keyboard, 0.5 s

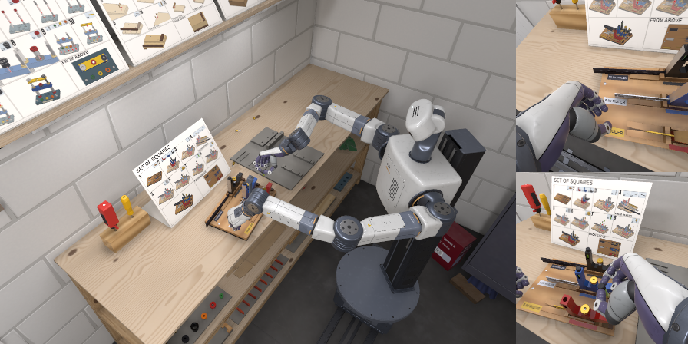R 11 1103 1123, -30 81 -49, -85 0 52, 1, tips 17 34 106, 18 57 108, 7 45 63, -10 43 57, -22 41 52. L -71 1164 925, 21 91 37, 97 -24 6, 18, tips 15 -31 124, 21 -64 125, 4 -63 125, -12 -64 122, -27 -66 110. Base. Camera 1253, 0 70 72, 100 1 0

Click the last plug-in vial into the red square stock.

R> a6 r9 s65 k15 q4 j8 x1 thumb 0 1 -1 index 0 -1 -1 little 0 1 -1
